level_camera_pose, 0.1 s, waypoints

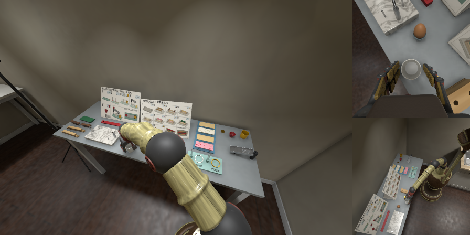R -345 750 508, -26 93 25, 72 1 70, 72. Camera 805, 0 67 74, 100 0 0
R414688377474593525572501570072

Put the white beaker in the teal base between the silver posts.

hold
